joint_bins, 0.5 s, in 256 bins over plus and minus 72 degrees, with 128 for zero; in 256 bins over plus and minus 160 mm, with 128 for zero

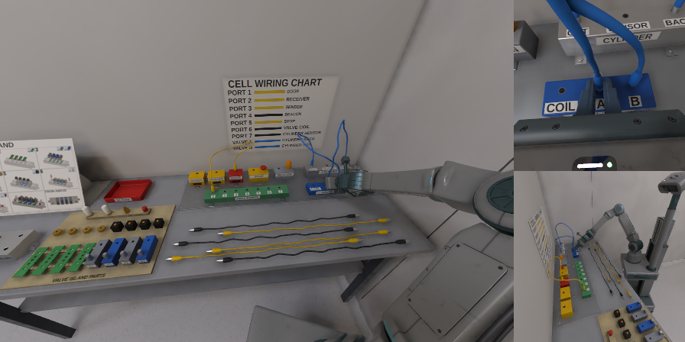R joints 48 35 53 113 71 -5 -104, 670 2 55, 71 25 -66, 34 -94 1, 11. Torso joints 374. Base. Head 14 37. Camera 8 172 579, 77 20 -61, 25 -97 0

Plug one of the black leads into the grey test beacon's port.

129 124 127 130 129 131 129 50 128 128 128 128 128 128
